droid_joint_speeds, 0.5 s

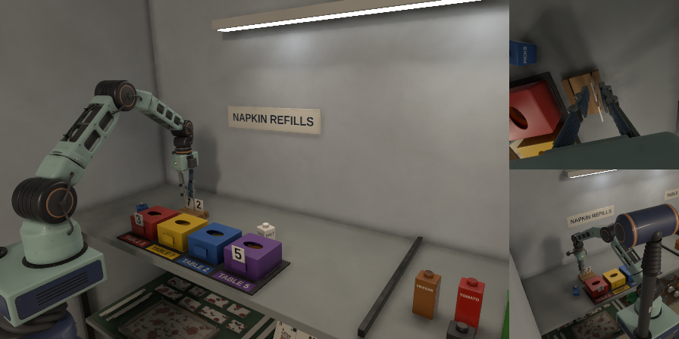R joints -12 44 1 76 -1 60 -77, 611 133 78, 0 0 -100, 100 1 0, 24. Torso joints 337. Base. Camera -323 -917 562, 77 58 -27, 60 -80 -3

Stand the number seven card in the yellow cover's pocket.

[0.01, 0.00, 0.01, 0.01, 0.01, -0.01, -0.01, 1.00, -0.001, 0.000, 0.000, 0.000]
